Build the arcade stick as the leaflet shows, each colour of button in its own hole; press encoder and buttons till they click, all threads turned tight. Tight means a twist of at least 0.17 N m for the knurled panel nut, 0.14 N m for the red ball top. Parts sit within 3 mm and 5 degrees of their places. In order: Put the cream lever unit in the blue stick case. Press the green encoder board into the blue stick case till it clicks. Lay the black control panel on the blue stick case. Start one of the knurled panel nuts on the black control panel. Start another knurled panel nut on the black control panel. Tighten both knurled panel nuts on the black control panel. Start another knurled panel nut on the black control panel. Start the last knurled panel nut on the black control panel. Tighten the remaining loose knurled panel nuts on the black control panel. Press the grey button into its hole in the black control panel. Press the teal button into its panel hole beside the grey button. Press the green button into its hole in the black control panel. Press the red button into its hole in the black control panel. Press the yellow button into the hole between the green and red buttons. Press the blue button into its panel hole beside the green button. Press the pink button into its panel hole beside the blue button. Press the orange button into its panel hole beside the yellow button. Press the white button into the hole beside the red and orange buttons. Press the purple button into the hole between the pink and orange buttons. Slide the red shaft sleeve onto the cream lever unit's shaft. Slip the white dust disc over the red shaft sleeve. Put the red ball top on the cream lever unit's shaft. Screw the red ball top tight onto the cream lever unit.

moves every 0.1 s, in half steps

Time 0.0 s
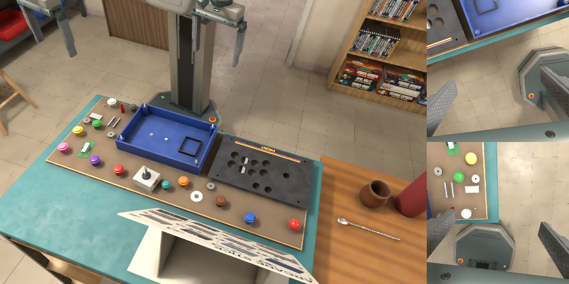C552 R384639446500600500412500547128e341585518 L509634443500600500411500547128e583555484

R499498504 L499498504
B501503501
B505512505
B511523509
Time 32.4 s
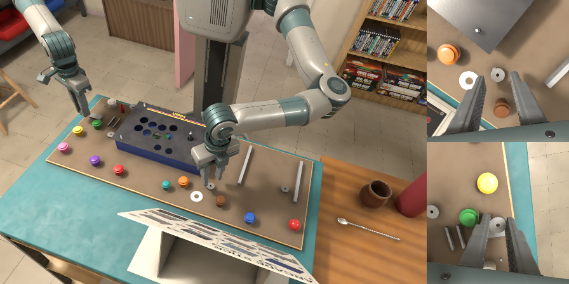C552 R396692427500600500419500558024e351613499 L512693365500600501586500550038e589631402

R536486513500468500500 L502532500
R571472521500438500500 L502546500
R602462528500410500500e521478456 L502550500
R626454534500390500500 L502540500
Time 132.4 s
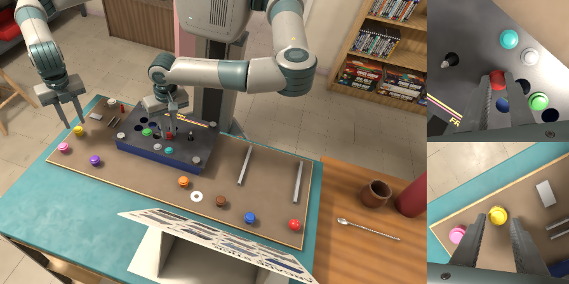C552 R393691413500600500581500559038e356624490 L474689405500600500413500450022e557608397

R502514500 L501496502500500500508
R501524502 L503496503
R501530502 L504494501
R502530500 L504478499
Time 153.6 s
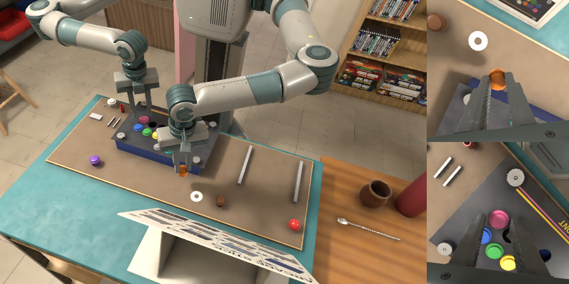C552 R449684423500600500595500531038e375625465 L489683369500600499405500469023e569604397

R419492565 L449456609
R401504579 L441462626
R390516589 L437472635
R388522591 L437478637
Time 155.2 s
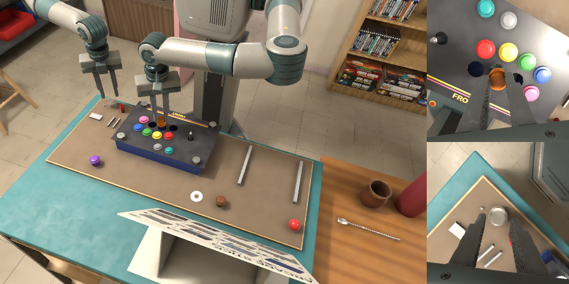C552 R414691451500600500595500531038e349625506 L467681415500600499405500469023e549601398

hold
hold
L504498501
R504498501
hold
L504498501
hold
R502498500
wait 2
R502508500 L502506500
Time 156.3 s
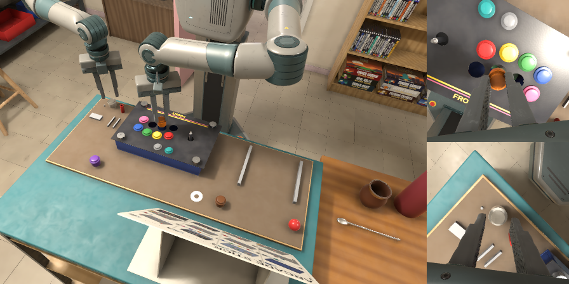C552 R414691451500600500595500531038e349625506 L467681415500600499405500469023e550601398

R503520503 L502516500
R503528503 L502522500
R503530503 L502522500
R501526502 L504524501
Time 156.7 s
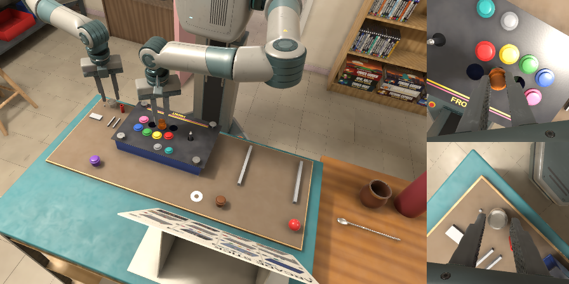C552 R414695451500600500595500531038e350627506 L467684415500600499405500469023e549603397

R502518500 L503528503
L503530503
R504504501500500502462 L503530503
L502528500
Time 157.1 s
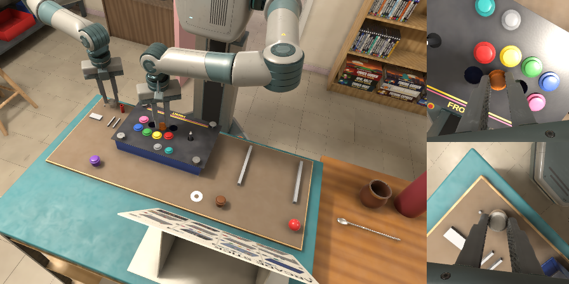C552 R414698451500600500595500531029e350628507 L467688415500600499405500469023e549606397

R503498503 L502524500
hold
R502496500
R500490498 L504508501
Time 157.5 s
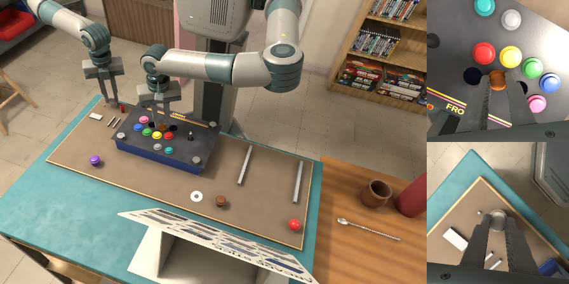C552 R414698452500600500595500531023e350628506 L467689415500600499405500469023e549607397

R500482498 L504502501
R500462500 L504496501
R501446502 L504492501
R503440503 L503490503
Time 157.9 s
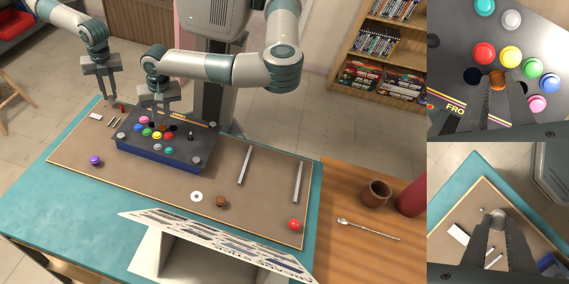C552 R414692451500600500595500531023e350626506 L467689415500600499405500469023e549607397

R504444501
R504462501
hold
hold
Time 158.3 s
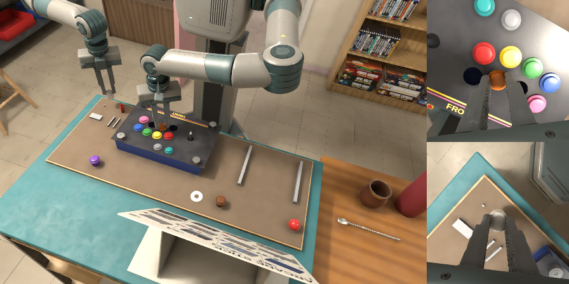C552 R414686451500600500595500531023e349623505 L467689415500600499405500469023e549607397

hold
hold
L502494500500500500510
R503498503 L502496500500500500507
L502490500
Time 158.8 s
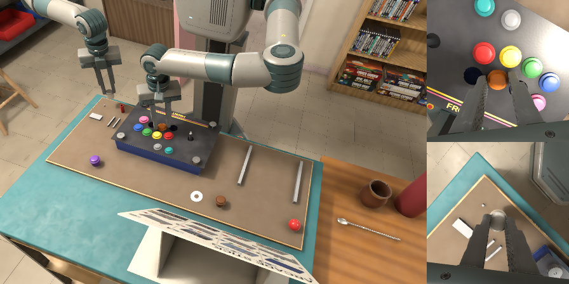C552 R414686451500600500595500531023e349623505 L467689415500600499405500469033e549607397

R504498501 L504484501
R507486497500496500500 L504470499
R518474492500486500500 L508460492500500500522
R544460478500464500500 L524460469
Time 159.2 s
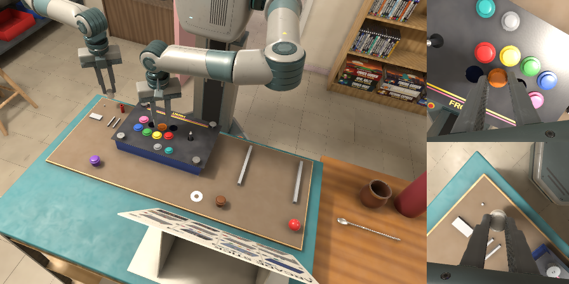C552 R415685451500600500594500533023e350622504 L468685415500600499405500469039e550605397

R572456464500442500500e538480410 L541466440
R599460447500420500500 L560476412e569488496
R616466437500406500500 L573486390e575494497
R625474433500396500500 L580494379e576496500
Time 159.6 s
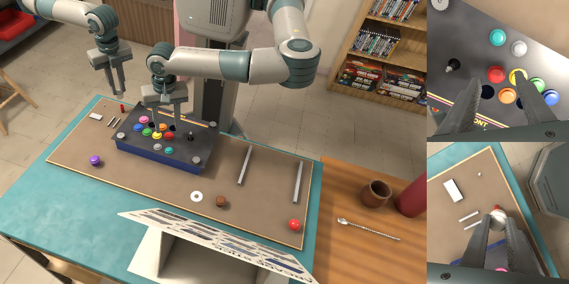C552 R425680445500600500580500561023e357619488 L473681405500600499405500469052e559602397

R627478432500394500500 L583500376
R629482434500392500500 L581502375
R629484432498392500500 L582502373
R629488432499392498500 L583502374
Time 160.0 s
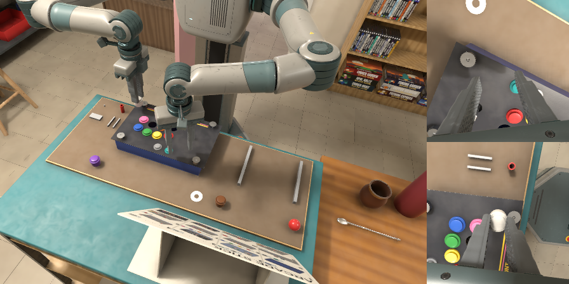C552 R447676432499600501526500597023e372619468 L487681382500600500405500469052e571603397

R629490432499392498500 L583504374
R627494434499394498500 L583504374
R622498437498398500500 L583504374
R601508448498414500500 L581504377
